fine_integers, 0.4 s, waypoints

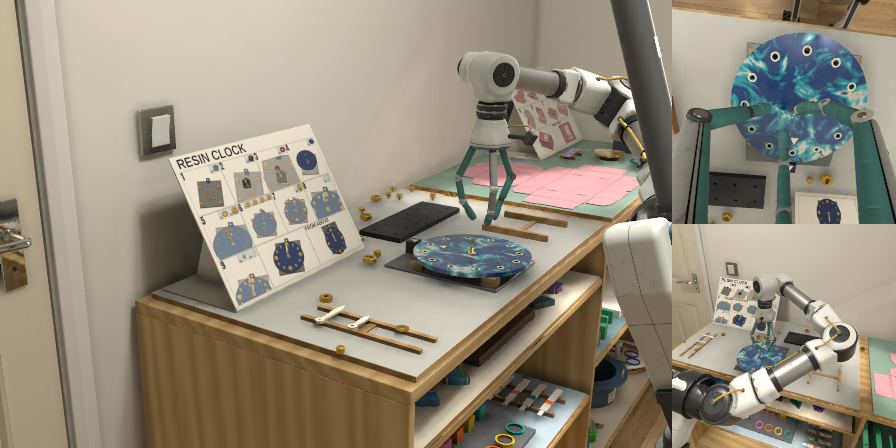R 499 -152 949, 0 0 -100, 34 94 0, 36, tips 0 -24 199, 21 12 199, -21 12 199. Base. Camera -227 1236 1418, 60 -74 -30, -78 -63 0
49918,-15239,94920,5452,30927,75,3582,0,-2426,19925,2127,1213,19939,-2112,1181,19937,0,0,0

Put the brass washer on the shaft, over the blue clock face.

49558,-12807,94382,4510,31092,98,5338,0,-3126,16925,2727,1513,16939,-2712,1581,16936,0,0,0
